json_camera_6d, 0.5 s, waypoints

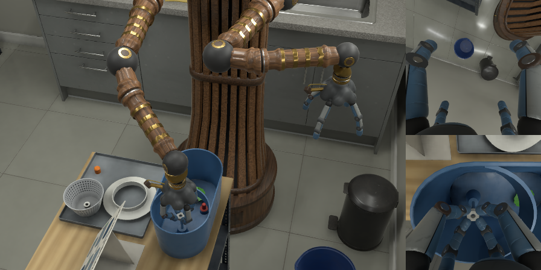R -80 286 1816, 3 69 72, 86 -38 33, 22, tips 0 -21 178, 20 0 178, 0 20 178, -21 0 177. L 471 -60 1849, 1 71 70, -77 -44 46, 195, tips 0 110 179, 110 0 179, 0 -110 179, -110 0 179. Base. Camera 1638, -3 -70 -71
{"right": {"position": [-0.080, 0.286, 1.816], "rotation": [-0.504, -0.611, 0.611, 0.863, -0.379, 0.333], "gripper": 0.022, "thumb": [0.000, -0.021, 0.178], "index": [0.020, 0.000, 0.178], "middle": [0.000, 0.020, 0.178], "ring": [-0.021, 0.000, 0.177]}, "left": {"position": [0.471, -0.060, 1.849], "rotation": [-0.641, 0.545, -0.540, -0.767, -0.442, 0.465], "gripper": 0.195, "thumb": [0.000, 0.110, 0.179], "index": [0.110, 0.000, 0.179], "middle": [0.000, -0.110, 0.179], "ring": [-0.110, 0.000, 0.179]}, "base": [0.000, 0.000, 0.000]}

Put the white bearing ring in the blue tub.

{"right": {"position": [-0.078, 0.312, 1.845], "rotation": [-0.503, -0.606, 0.616, 0.864, -0.380, 0.331], "gripper": 0.007, "thumb": [0.000, -0.012, 0.173], "index": [0.006, 0.000, 0.170], "middle": [0.001, 0.003, 0.169], "ring": [-0.007, 0.002, 0.170]}, "left": {"position": [0.471, -0.060, 1.850], "rotation": [-0.641, 0.545, -0.541, -0.767, -0.442, 0.464], "gripper": 0.195, "thumb": [0.000, 0.110, 0.179], "index": [0.110, 0.000, 0.179], "middle": [0.000, -0.110, 0.179], "ring": [-0.110, 0.000, 0.179]}, "base": [0.000, 0.000, 0.000]}
